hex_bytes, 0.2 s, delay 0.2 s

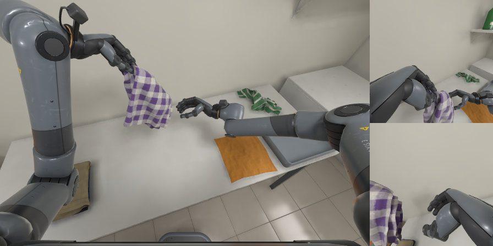R -14 520 475, -92 26 -29, -30 0 95, 33, tips 17 22 123, 26 72 125, 6 72 124, -15 72 121. L -156 263 409, 57 82 3, 6 -1 -100, 0, tips 16 -42 122, 24 -57 125, 6 -58 124, -13 -53 121. Base. Head 0 52. Camera 1684, 0 78 62, 100 0 0

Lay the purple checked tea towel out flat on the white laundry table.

8137D081482C87D903A6C800800800800800800800800800800800800800800800800800800FFF800800800800800800800800800800800800800800800800800
